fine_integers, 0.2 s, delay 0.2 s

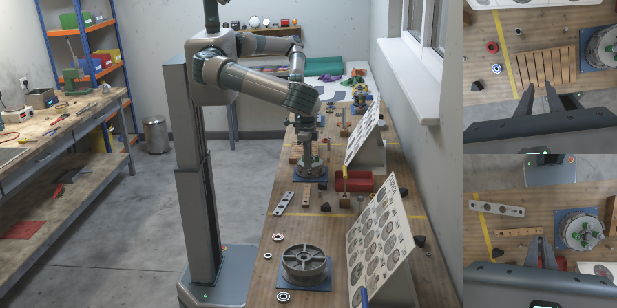R 444 -135 114, 0 0 -100, 22 98 0, 9. L 378 243 129, 0 0 -100, 1 -100 0, 29. Base. Camera 543 -1889 953, -22 89 -40, 98 20 -10
44432,-13524,11432,-3504,-31189,37,882,37819,24279,12909,-31402,-135,1,2949,0,0,0

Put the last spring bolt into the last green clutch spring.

44671,-8599,13408,8907,-30096,-82,0,37824,24300,12910,-31416,-136,0,2949,-2,1,-3
